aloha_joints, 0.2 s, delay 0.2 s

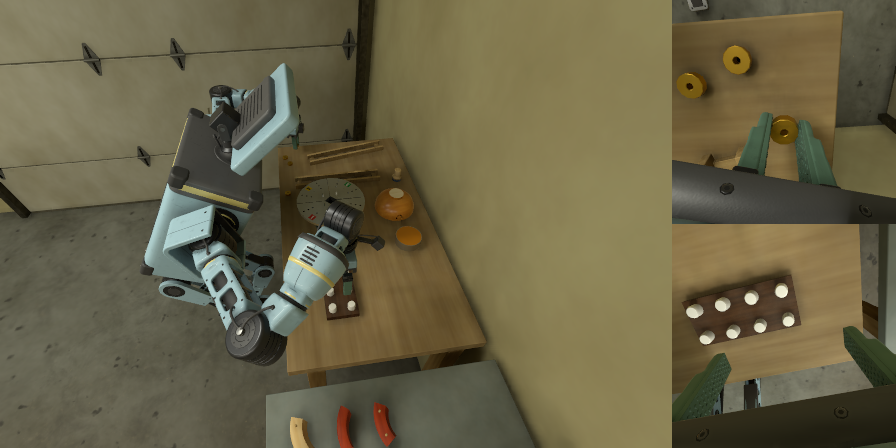R joints 140 70 -80 115 -73 111 -132, 419 -362 1026, 1 0 -100, 0 -100 0, 110. L joints 120 103 -90 122 89 -88 2, 329 512 849, 0 1 -100, 29 96 1, 24. Torso joints 335. Base. Camera 331 -851 1769, 9 66 -74, 99 -14 0
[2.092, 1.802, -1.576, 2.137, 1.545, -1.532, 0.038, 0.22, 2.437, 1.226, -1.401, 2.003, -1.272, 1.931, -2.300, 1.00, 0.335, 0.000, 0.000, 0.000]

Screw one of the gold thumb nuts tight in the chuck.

[2.107, 1.611, -1.455, 2.266, 1.621, -1.639, 0.682, 0.02, 2.437, 1.226, -1.402, 2.003, -1.272, 1.931, -2.300, 1.00, 0.335, 0.000, 0.000, 0.000]
